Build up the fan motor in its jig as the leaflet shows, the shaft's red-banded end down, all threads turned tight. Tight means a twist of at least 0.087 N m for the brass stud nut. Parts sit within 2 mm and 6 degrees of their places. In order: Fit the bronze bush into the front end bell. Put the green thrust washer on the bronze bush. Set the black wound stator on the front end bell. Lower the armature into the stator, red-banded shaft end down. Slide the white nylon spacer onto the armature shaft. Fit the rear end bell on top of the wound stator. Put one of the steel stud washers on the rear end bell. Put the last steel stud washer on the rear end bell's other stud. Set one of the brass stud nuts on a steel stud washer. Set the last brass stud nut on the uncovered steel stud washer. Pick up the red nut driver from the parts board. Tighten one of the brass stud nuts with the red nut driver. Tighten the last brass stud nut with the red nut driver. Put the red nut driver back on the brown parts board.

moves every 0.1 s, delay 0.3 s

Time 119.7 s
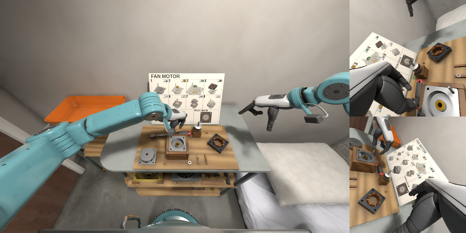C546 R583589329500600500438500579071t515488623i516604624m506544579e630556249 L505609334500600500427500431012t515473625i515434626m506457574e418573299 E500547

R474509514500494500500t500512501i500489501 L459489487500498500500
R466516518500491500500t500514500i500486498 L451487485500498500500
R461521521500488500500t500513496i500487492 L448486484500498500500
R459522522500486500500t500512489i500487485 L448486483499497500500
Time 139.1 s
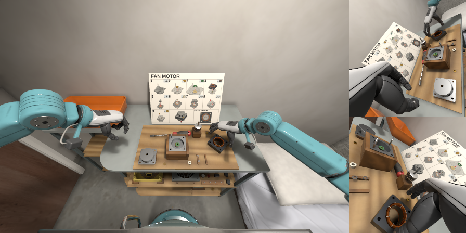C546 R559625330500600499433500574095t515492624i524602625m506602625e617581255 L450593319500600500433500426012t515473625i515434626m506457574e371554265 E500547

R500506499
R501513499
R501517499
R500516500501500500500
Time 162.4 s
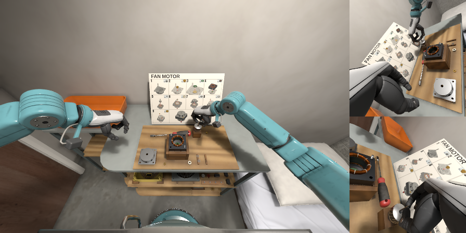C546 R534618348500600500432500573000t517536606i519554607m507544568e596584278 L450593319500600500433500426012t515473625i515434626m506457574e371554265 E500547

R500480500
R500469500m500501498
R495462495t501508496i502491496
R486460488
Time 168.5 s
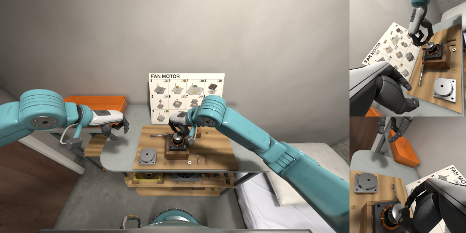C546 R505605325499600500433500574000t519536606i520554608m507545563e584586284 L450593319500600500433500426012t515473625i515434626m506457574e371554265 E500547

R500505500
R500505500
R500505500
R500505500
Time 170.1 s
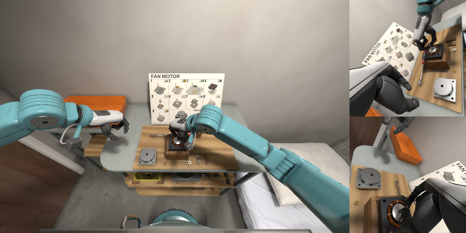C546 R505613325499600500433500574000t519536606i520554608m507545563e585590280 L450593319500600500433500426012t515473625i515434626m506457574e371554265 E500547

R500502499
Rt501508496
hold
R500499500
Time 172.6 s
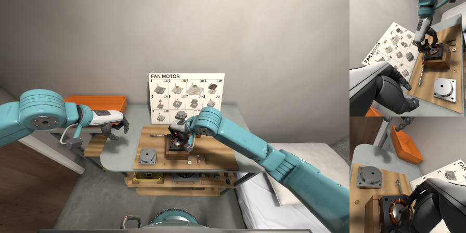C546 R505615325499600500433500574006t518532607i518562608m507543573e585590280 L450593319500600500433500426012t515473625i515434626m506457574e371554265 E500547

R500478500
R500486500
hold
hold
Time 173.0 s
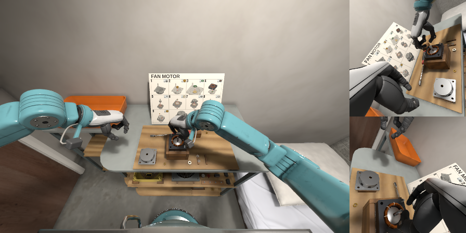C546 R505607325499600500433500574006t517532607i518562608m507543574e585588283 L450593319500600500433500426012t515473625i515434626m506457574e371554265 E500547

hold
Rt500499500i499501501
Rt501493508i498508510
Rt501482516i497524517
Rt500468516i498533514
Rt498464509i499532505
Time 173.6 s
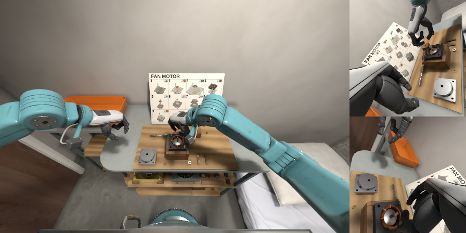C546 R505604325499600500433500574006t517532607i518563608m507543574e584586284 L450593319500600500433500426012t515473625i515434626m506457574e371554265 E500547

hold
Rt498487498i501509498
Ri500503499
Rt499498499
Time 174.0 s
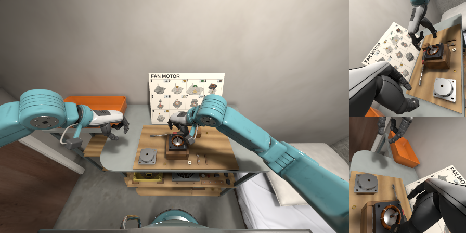C546 R505604325499600500433500574054t518501625i515597626m507543574e584586284 L450593319500600500433500426012t515473625i515434626m506457574e371554265 E500547

hold
hold
hold
R503494496501504500500t500509502i500491502
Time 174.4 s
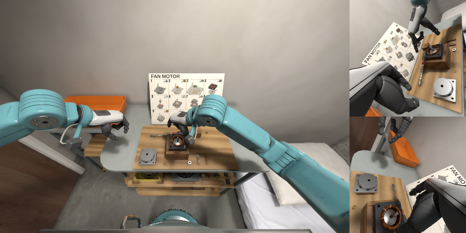C546 R505604325499600500433500574071t516489623i515606624m507543574e584586284 L450593319500600500433500426012t515473625i515434626m506457574e371554265 E500547

R507490491501509500500t500515502i500485502
R513494485500516500500t500517501i500484501
R516502481499522500500t500512500i500488500
R517506480499526500500t500510500i500489500
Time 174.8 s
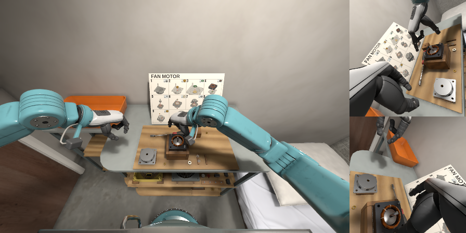C546 R506602324499600500436499577065t515492624i515601625m507543574e584586284 L450593319500600500433500426012t515473625i515434626m506457574e371554265 E500547

R516508481500528499500t500512500i500488500
R514511482500528499500t500513500i500488500
R512514484500528499500t500511500i500488500e490512492
R508516487499527500500t500509500i500490500e499492509
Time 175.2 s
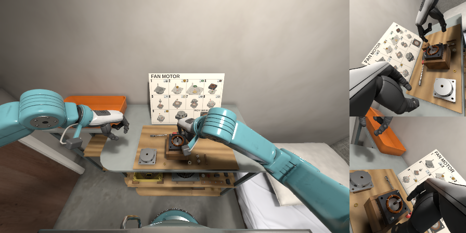C546 R513603316499600500464500593039t515509625i515584625m507543574e585590280 L450593319500600500433500426012t515473625i515434626m506457574e371554265 E500547

R505517489499525500500t500508500i500495500e510459535
R506522492499526500500t500503500i500497500e508442545
R508528495499528500500t500499500e495448539
R506532497500524500500t500504499i501493499m500500499e488467525
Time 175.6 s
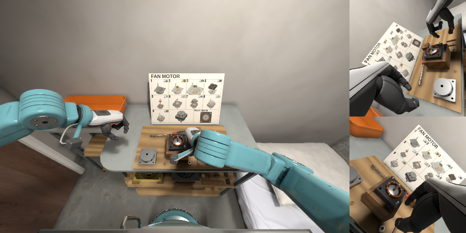C546 R516609310499600500503500600019t515522625i515570625m507543574e583593279 L450593319500600500433500426012t515473625i515434626m506457574e371554265 E500547

R503533498500516500500t500501500i500498500m500501500e487485512
R501529499499508500500i500501500e491494505
R500522499499503500500t499500500e495498502
R500512500t500501500i500501500
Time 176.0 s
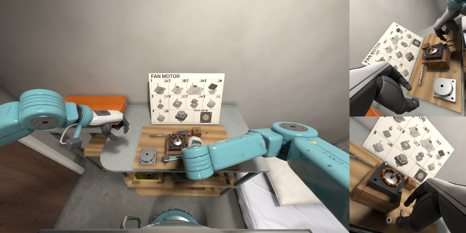C546 R519621307500600501537499593014t515526624i516565625m507543574e583573294 L450593319500600500433500426012t515473625i515434626m506457574e371554265 E500547

Rt500501500
R500501500
hold
hold
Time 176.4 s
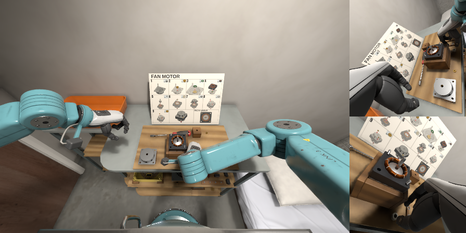C546 R519629307500600500541500591015t515526624i515567625m507544574e580572296 L450593319500600500433500426012t515473625i515434626m506457574e371554265 E500547

R500505500
R501513499
R501517499
R501516500
R500512500
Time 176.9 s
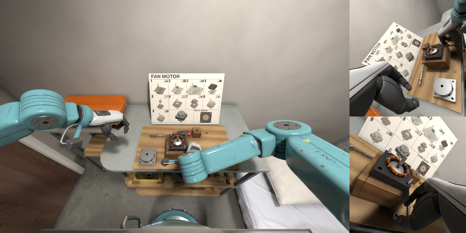C546 R519631307500600500541500591014t515527624i516567625m507544574e580572295 L450593319500600500433500426012t515473625i515434626m506457574e371554265 E500547

R500509500
R499506500
R500503500
R500501500
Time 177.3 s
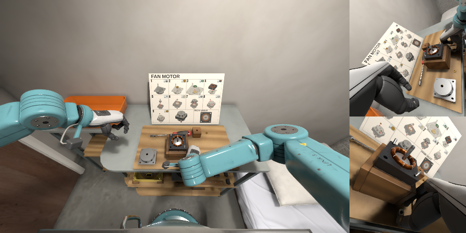C546 R520637307500600500541500591014t515527624i516567625m507544574e580575294 L450593319500600500433500426012t515473625i515434626m506457574e371554265 E500547

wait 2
Rt500504500i500497500
Rt500505500i500496500
Rt500505500i500495500
Rt500505500i500495500
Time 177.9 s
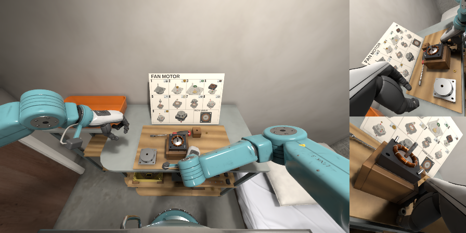C546 R519638307500600500541500591014t515527624i516567625m507544574e580576293 L450593319500600500433500426012t515473625i515434626m506457574e371554265 E500547

Rt500505500i500495500
Rt500505500i500495500
Rt500500499i500498500
Rt500504498i501495498
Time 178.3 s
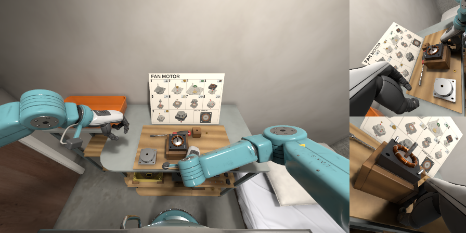C546 R519638307500600500541500591005t515533625i515562626m507544574e580576293 L450593319500600500433500426012t515473625i515434626m506457574e371554265 E500547

Rt501508497i502491497m500500497
Rt501511497i502490496
Rm500500497
Rm500500497
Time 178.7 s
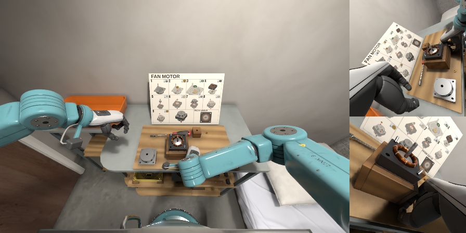C546 R519638307500600500541500591003t515534624i516560625m507544574e580576293 L450593319500600500433500426012t515473625i515434626m506457574e371554265 E500547

Rm500500497
Rm500500497
hold
R500499500m500500497
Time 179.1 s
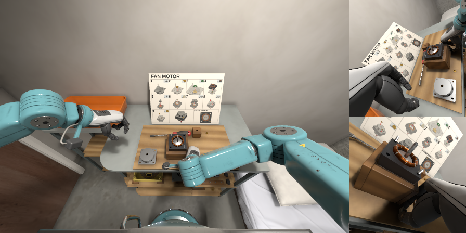C546 R519638307500600500541500591002t515535624i516559625m507544570e580576293 L450593319500600500433500426012t515473625i515434626m506457574e371554265 E500547

R500494500
R500486500e500492505
R500476500t502510497m500500497e500488507
R500468500e500482509
R499460502500498500500e498467515
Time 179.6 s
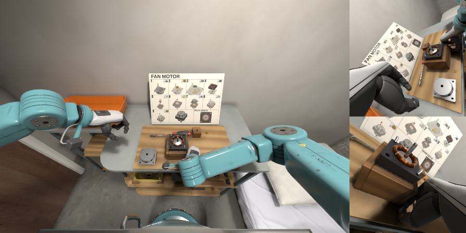C546 R519637307500600500541500591002t515535624i516559625m507544566e580576293 L450593319500600500433500426012t515473625i515434626m506457574e371554265 E500547

R496456505500494500500e496450520
R489458511500488500500e495444518
R483462518499484499500e497453511
R478469525499482499500e498466506
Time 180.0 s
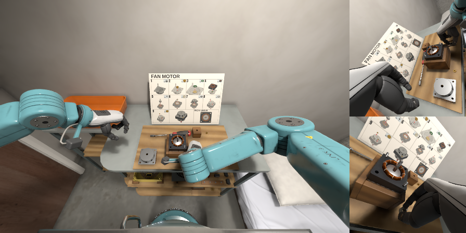C546 R519624308499600500540500592003t516534624i516559625m507544564e580567298 L450593319500600500433500426012t515473625i515434626m506457574e371554265 E500547

R475476528500483500500e497477504
R476484527500487501500e495485503
R481491522500491501500
R489500512500495500500
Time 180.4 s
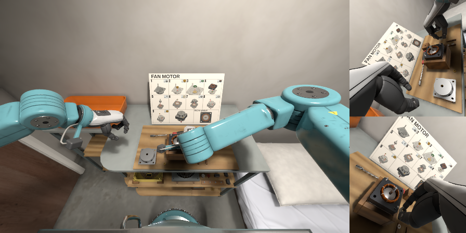C546 R513608315500600500520500598002t516534624i516559625m507544563e579548303 L450593319500600500433500426012t515473625i515434626m506457574e371554265 E500547

R496506505501497500500
hold
hold
R500501500
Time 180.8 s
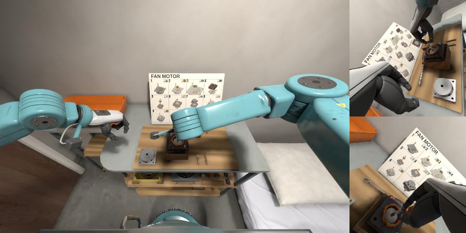C546 R506604324500600499506501600002t516535624i516559625m507544563e577543304 L450593319500600500433500426012t515473625i515434626m506457574e371554265 E500547

hold
hold
R500501499
R500502499
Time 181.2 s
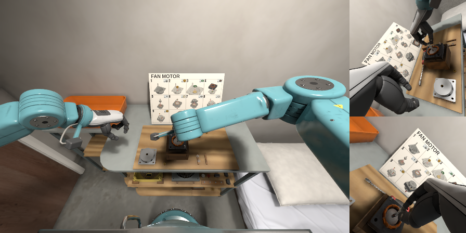C546 R505605324500600500504500600002t516534624i516559625m507544563e577544304 L450593319500600500433500426012t515473625i515434626m506457574e371554265 E500547

R500503500
R500503500
R500503500
R500503500
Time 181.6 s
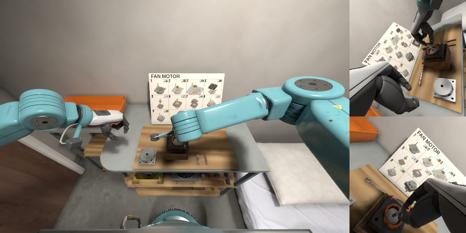C546 R505606324500600500505500600002t516534624i516559625m507544563e577544304 L450593319500600500433500426012t515473625i515434626m506457574e371554265 E500547

R500503500
R500503500
R500504500
R500505500
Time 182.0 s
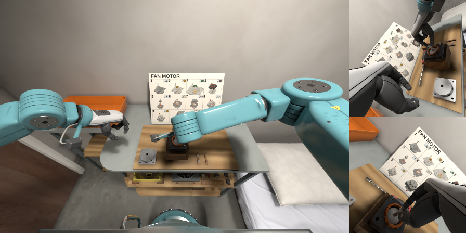C546 R505607324500600500505500600002t516534624i516559625m507544563e577545304 L450593319500600500433500426012t515473625i515434626m506457574e371554265 E500547

R500506500
R500506500
R500506500
R500506500
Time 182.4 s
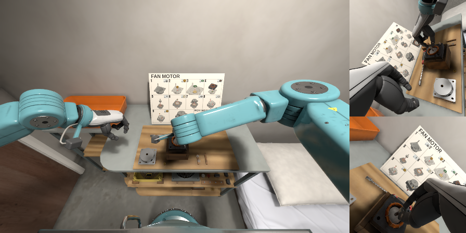C546 R505609324500600500505500600002t516535624i516559625m507544563e576546304 L450593319500600500433500426012t515473625i515434626m506457574e371554265 E500547

R500506500
R500506500
R500506500
R500505500
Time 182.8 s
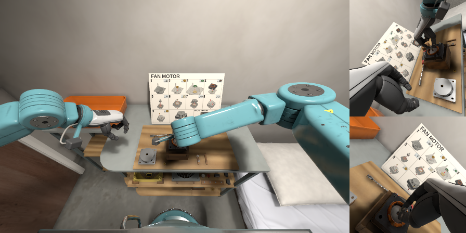C546 R505611324500600500505500600002t516535624i516559625m507544563e576548304 L450593319500600500433500426012t515473625i515434626m506457574e371554265 E500547

R500505500
R500505500
hold
hold
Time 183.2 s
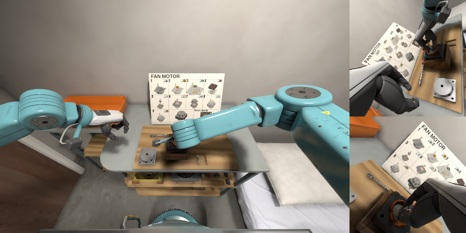C546 R505614324500600500505500600002t516535624i516559625m507544563e576550304 L450593319500600500433500426012t515473625i515434626m506457574e371554265 E500547

hold
Rt501507498i500494498
Rt500502500i500499500
Rt500499500i500501500
Rt500498500i500501500
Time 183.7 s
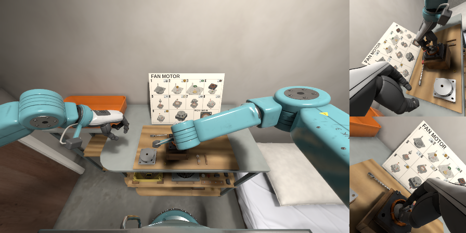C546 R505615324500600500505500600002t516534624i516559625m507544563e576550303 L450593319500600500433500426012t515473625i515434626m506457574e371554265 E500547

Rt500498500i500502500
Rt500498500
Rt500498500
Rt500497500
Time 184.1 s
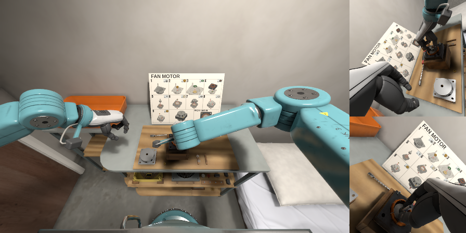C546 R505615324500600500505500600005t515533624i516561625m507544563e576550304 L450593319500600500433500426012t515473625i515434626m506457574e371554265 E500547

R500499500i500499500
R500495500
R500491499
R500485500t500498500i500501500m500500502e501488501
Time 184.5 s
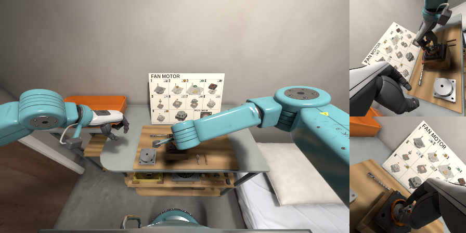C546 R505615324500600500505500600006t515533624i516563625m507544563e576550303 L450593319500600500433500426012t515473625i515434626m506457574e371554265 E500547

R500480500t500499500m500497504
R500478500i499502500m500499507
R500482500m500500504
R500489500m500500503
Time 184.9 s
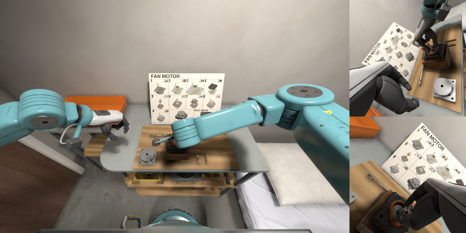C546 R505611324500600500504500600008t515530624i516562625m507544564e576548304 L450593319500600500433500426012t515473625i515434626m506457574e371554265 E500547

Rm499500502
Rm499499503
Rm500500502
Rm500500502 Li500499500
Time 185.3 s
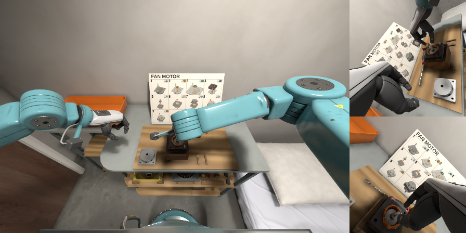C546 R505604324500600500505500600009t515530624i515564625m507543569e577544304 L450593319500600500433500426012t515473625i515434626m506457574e371554265 E500547

Lt499506501i500492502m499500507
Rm500501502 Lt499519502i502478502m499495525
Lt500531500i506468500m498470544
Lt500532497i506473498m499448543
Lt501522496i506481496m499447524
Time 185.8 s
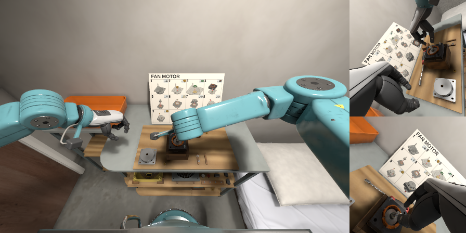C546 R505604324500600500505500600009t515529624i515564625m506542573e577544304 L450593319500600500433500426018t515476625i515429627m506457579e371554265 E500547

Lm503467506
Lt500505499i502496499m502482500
Lm502492500
hold
